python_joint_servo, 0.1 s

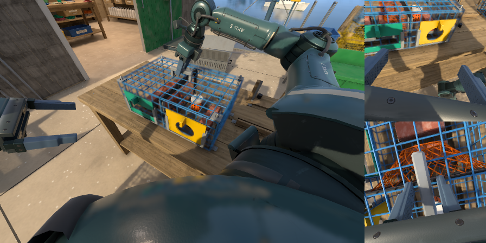R joints 101 71 -88 99 -87 81 8, 507 -367 244, 35 13 -93, 35 -94 0, 36. L joints 48 31 -28 106 -76 82 -40, 424 40 271, -11 -89 -44, -99 13 -2, 110. Torso joints 311. Base. Head -38 48. Camera 91 -49 497, 53 -41 -74, -62 -79 0
right.servo_j([1.771, 1.239, -1.529, 1.721, -1.522, 1.412, 0.133])
right.gripper.move(0.036)
left.servo_j([0.843, 0.535, -0.495, 1.857, -1.319, 1.433, -0.691])
left.gripper.move(0.110)
torso.move(0.311)
base.move(0.000, 0.000, 0.000)
head.move(-0.663, 0.837)

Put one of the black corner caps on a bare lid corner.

right.servo_j([1.812, 1.230, -1.496, 1.699, -1.503, 1.476, 0.132])
